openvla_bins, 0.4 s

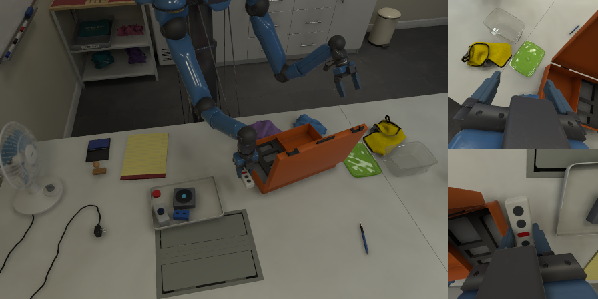R 87 100 1341, 0 68 74, -94 25 -23, 39. L 587 -273 1449, 36 91 21, -83 41 -38, 94. Base. Camera 1182, 0 -67 -74

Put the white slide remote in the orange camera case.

171 99 154 129 122 123 92 128 128 128 128 128 128 255 128 128 128
